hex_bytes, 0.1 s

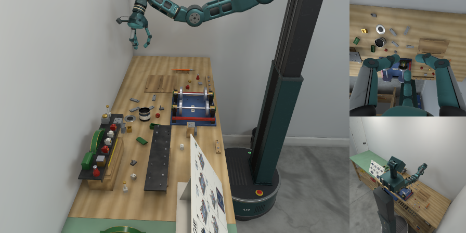R -176 522 1363, 0 100 0, 48 0 88, 42, tips 0 -29 152, 25 14 153, -25 15 153. Base. Camera 854, 1 58 82, 100 -1 0

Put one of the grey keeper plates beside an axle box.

7FD801870800800800B7F800800800800800800800800800800800800
